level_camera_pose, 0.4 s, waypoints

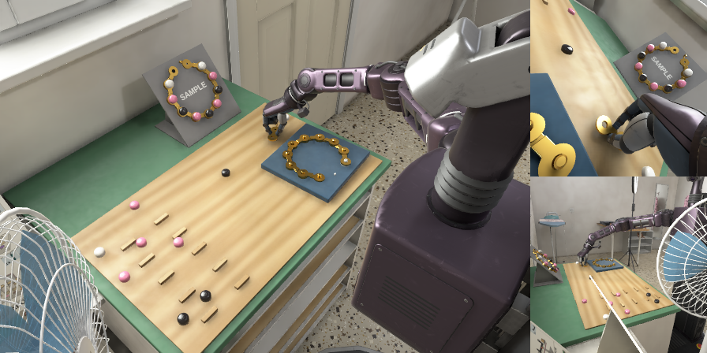R 22 768 934, 0 100 0, -97 0 25, 1, tips 13 29 104, 14 49 105, 6 36 54, -8 33 49, -18 33 45. Base. Camera 793, 0 71 70, 100 0 0
R505692484500600500403500525001t500500500i500500500m500500500r500500500l500500500 B500500500

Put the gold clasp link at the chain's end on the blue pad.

R509683479501600500407501536000t502509497i500492498m500501499r499501498l500501498
